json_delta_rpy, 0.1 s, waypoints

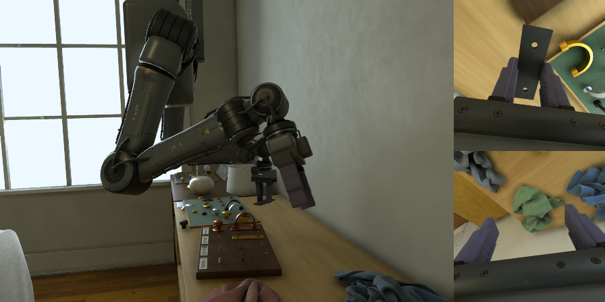R 284 -480 288, 21 -39 -90, 42 86 -28, 94. L 357 269 114, 0 0 -100, -70 71 0, 33. Base. Camera 87 -1114 448, 9 99 -9, 100 -9 -3

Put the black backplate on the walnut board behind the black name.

{"right": {"position": {"x": 0.3, "y": 0.0, "z": 0.5}, "rotation": {"roll": 0.4, "pitch": -0.2, "yaw": 0.1}}, "left": {"position": {"x": -40.0, "y": -140.0, "z": 8.1}, "rotation": {"roll": -0.2, "pitch": 0.1, "yaw": -22.0}, "grip": 0.25}, "base": {"forward": 0.1, "left": 0.4, "turn_left": 0.0}}
